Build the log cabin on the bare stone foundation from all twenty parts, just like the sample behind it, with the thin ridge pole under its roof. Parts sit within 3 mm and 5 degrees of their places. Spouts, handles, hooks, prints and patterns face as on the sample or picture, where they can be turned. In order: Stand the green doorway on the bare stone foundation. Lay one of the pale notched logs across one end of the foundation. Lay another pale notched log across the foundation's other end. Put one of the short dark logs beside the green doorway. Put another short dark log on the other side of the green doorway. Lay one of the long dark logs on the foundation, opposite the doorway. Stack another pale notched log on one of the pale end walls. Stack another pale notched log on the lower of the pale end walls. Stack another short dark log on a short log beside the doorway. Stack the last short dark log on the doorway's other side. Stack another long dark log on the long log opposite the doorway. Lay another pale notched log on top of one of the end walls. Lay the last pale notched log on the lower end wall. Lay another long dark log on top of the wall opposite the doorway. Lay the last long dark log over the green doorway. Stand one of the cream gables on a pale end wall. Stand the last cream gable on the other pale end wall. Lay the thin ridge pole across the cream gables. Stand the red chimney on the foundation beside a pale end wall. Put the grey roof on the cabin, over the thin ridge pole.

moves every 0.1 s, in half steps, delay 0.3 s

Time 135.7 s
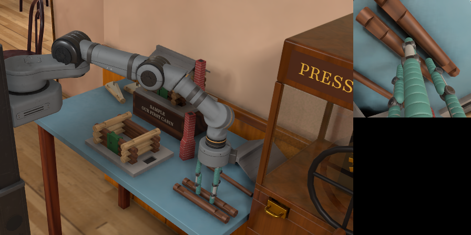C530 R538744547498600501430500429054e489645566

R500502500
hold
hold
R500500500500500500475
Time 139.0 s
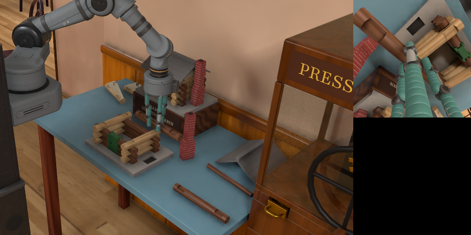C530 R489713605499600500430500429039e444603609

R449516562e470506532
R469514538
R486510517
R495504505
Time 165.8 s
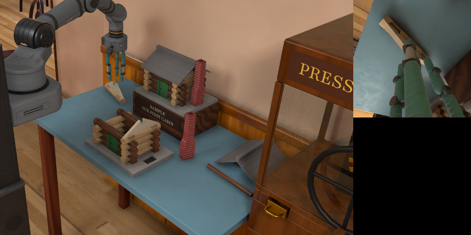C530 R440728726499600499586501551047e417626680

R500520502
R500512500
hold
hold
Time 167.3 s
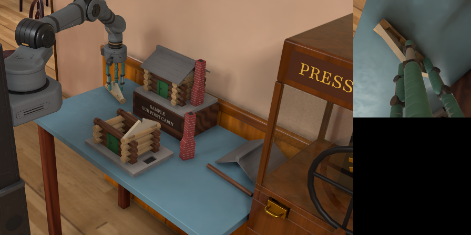C530 R440740726500600499586500552037e418634682

hold
hold
hold
hold
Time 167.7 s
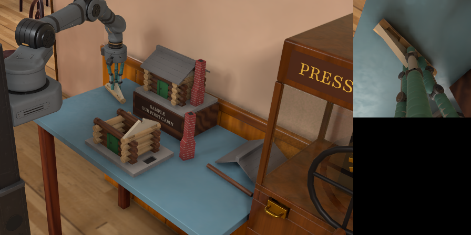C530 R440740726500600499586500552019e418634682

R500496500
R500490500
R500478492500504500500
R501464480500508500500
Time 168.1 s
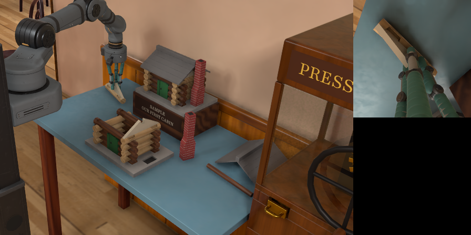C530 R440740726500600499586500552018e418634682

R503454458500516500500
R506450430498528502500e490430461
R508450410498536502500
R508450401498538502500
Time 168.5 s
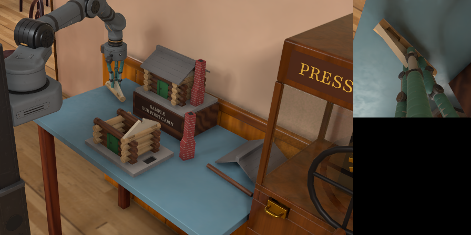C530 R440734723500600500588500548018e417625679

R509452395498540500500
R510454394498542502500
R508454393496542501500
R508456393496542501500
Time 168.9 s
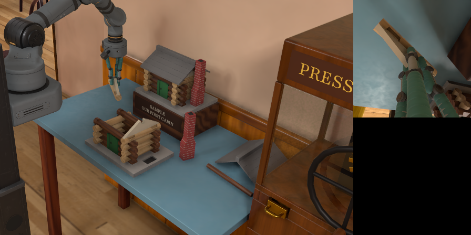C530 R442723704500600500597500523018e415608666

R508460393498542502500
R510464392498542502500
R511466390498544502500
R511468390498544502500
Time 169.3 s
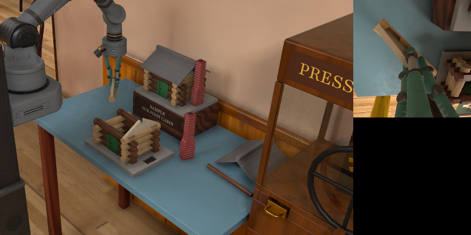C530 R444714684500600500600500496018e414598656

R511476390498544502500
R511486388496544501500e501480441
R510498392496542501500e505492442
R509510397498540502500
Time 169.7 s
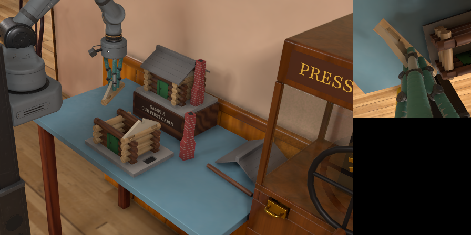C530 R446707661500600501594501465018e413588640

R508516418498532502500
R506516448498520502500
R504512474498510500500
R502506492498504500500
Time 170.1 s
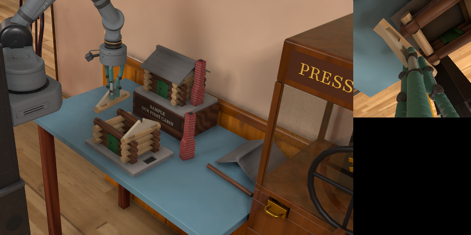C530 R447706638499600500578501438018e414585628

hold
hold
hold
hold
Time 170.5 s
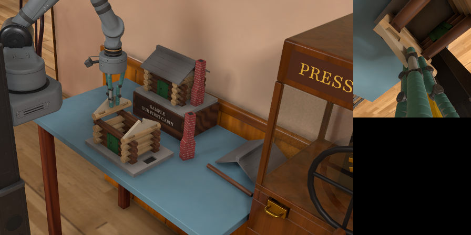C530 R448708631498600499572501430018e417585624

R500502498
R502506498502500498500
R502518498
R500528500
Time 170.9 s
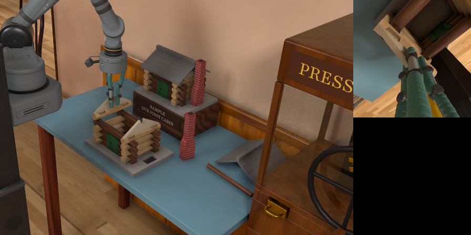C530 R448708631498600499572501430018e417586624

R500528500
R502522500
R500512500
R500504500
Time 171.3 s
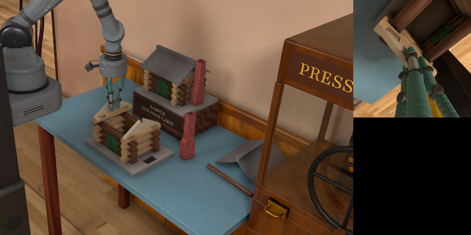C530 R449713631499600500572501430018e420588625

hold
hold
R500500500500500500515
hold
hold
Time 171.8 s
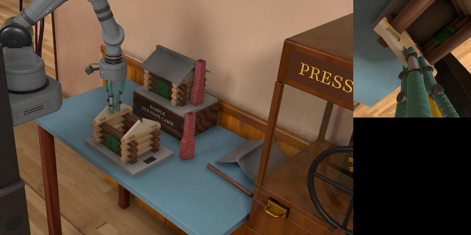C530 R449715631499600500572501430018e421589625

hold
hold
hold
hold
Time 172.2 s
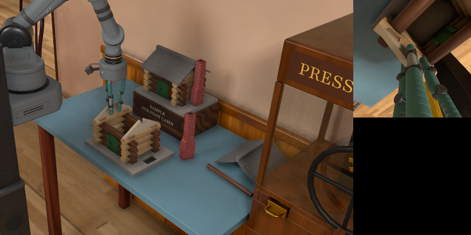C530 R449715631499600500572501430032e421589625

hold
R500494500
R500488500
R500474500
R500458500
R498446500
R498444500
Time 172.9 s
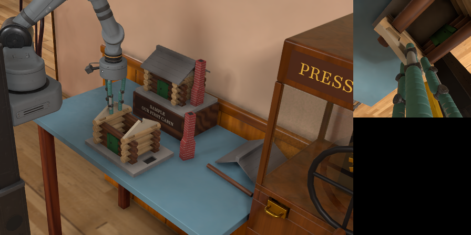C530 R449714631499600500572501430033e420589625

R498454500498500502500
R500470500
R500486500
R500496500
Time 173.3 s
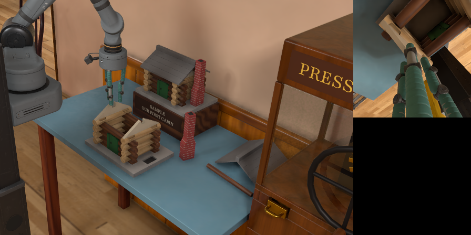C530 R448702631499600500572501430033e412581623

hold
hold
B500497499
B500489494
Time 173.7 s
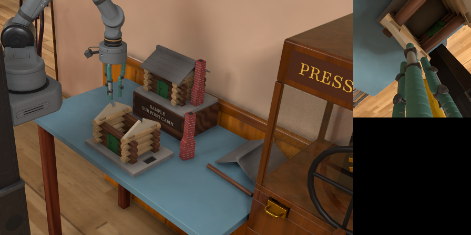C530 R448699631499600499572500430033e411580623

B500478488
B500466481
B501455476
B502446471
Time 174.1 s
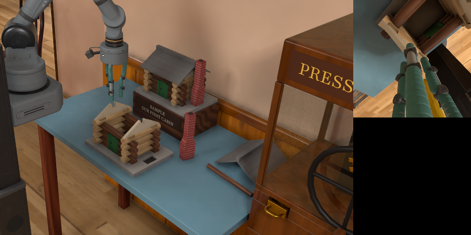C530 R451699628499600499571500429033e413580622

B502440468
B504436466
B506435465
B507436466
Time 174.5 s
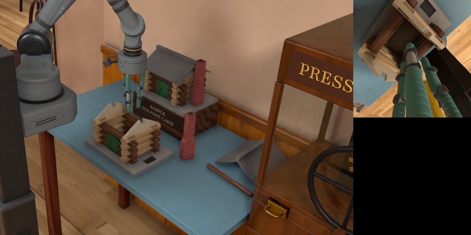C530 R470699608499600499565500424033e430580607

B509440467
B510445470
B509452474
B508462479
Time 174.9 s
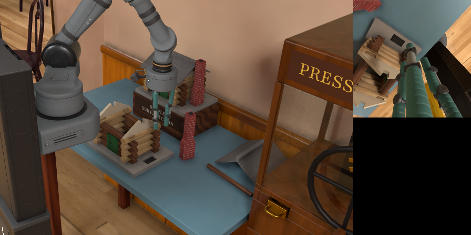C530 R496699580498600500557501418033e455580583

B507473484
B505484490
hold
hold
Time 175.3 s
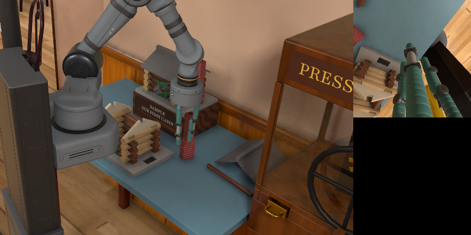C530 R514699559498600500551501414033e475580564

hold
hold
hold
hold
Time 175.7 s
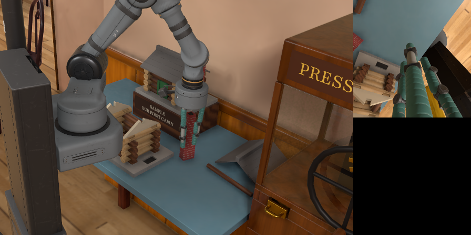C530 R516699557499600500550500413033e478580560

hold
hold
hold
R506502501500504500510
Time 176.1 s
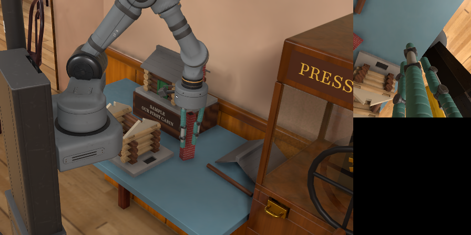C530 R516699557499600500550500413033e478580560

R509506504500510500500
R521512509500520500500
R534520512500532500500
R548528515500544500500
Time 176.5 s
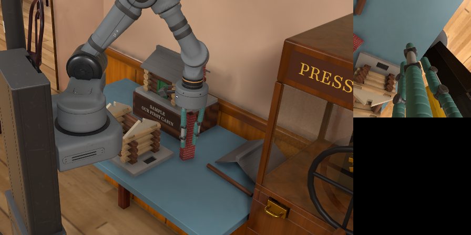C530 R517700558499600500547500412038e479581560

R557534519500554498500
R563540522500558498500
R565542523500560498500
R565546523500560498500
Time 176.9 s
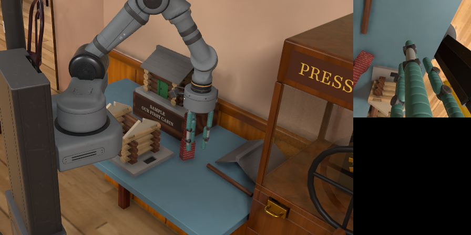C530 R526705561498600499517500402043e489586562

R565548523500560498500
R563550522500560498500
R563552522500558498500
R561554522499556496500
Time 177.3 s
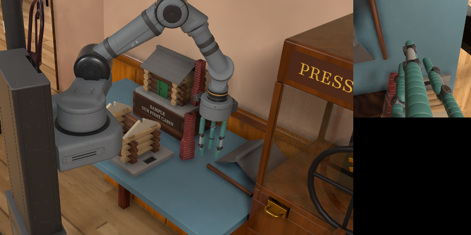C530 R540715566498600499473499404043e502597565

R559558521499554496500
R547566517501544496500e539570509
R534568512500532498500e529568507
R517558506500518498500
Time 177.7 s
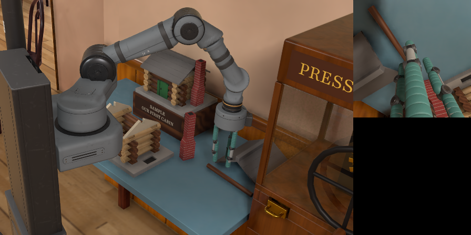C530 R553727570498600498436497424043e514610568

R508540502
R502520500
hold
hold
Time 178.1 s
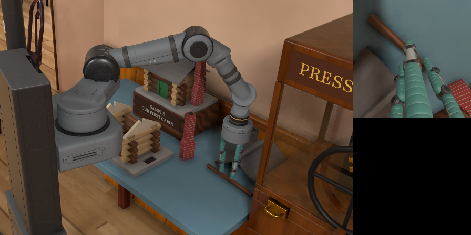C530 R558740572497600499424497435043e519622569

hold
R498510502
R497518503502500500500
R499520504
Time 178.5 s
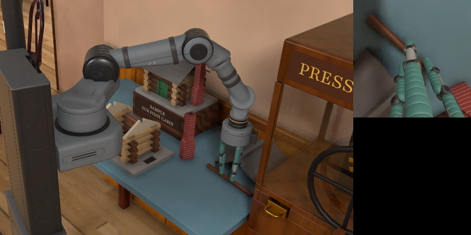C530 R558740572498600499425498434043e519623569

R502514502
R500516502
R500518500
R500516500
